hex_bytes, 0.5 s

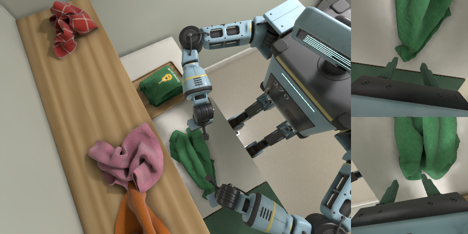R 116 950 290, 1 100 -1, -91 0 -42, 61. L 189 961 -24, -1 100 1, 91 0 42, 60. Base. Camera 1044, 0 94 35, 100 0 0

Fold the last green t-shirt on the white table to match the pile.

7DA7EA92E7FC7F08028057DE7FD90980080080073D800800800
